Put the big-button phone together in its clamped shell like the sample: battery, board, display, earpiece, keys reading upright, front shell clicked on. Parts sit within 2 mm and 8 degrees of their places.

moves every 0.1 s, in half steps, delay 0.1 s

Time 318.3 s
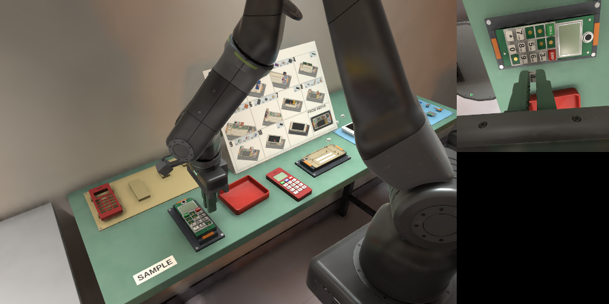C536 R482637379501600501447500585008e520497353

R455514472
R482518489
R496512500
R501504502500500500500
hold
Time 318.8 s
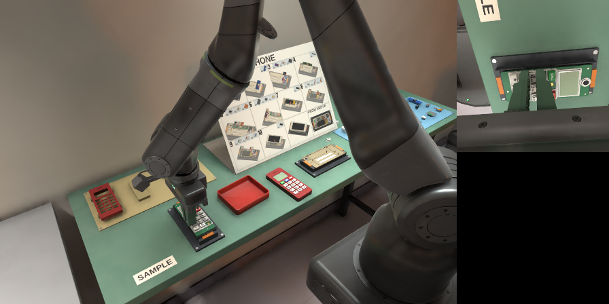C536 R473641374500600500445500583008e512501350

hold
hold
hold
R504498500
hold
hold
R503500501
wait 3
R503498501500500500506
hold
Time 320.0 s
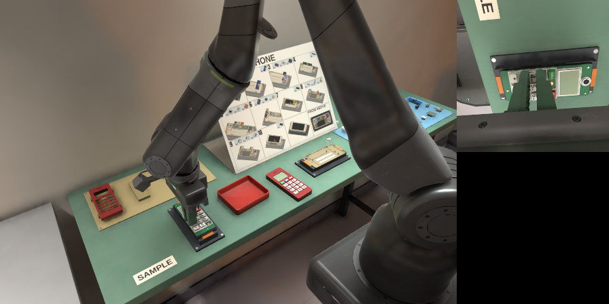C536 R473641374500600500445500583008e512502350

hold
hold
hold
hold
R509486505500500500508
R519476513
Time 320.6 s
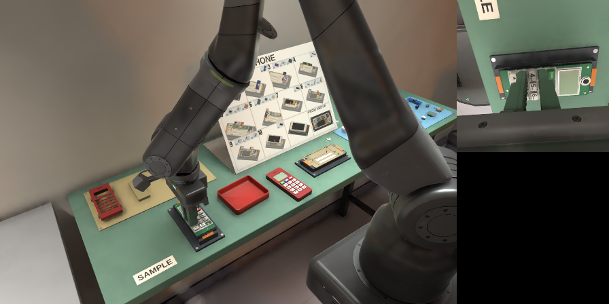C536 R473641375500600500445500583014e512502350

R541480538500504500500
R563490562500510500500
R581496578500520500500
R591498586501532502500
R597498590500542500500
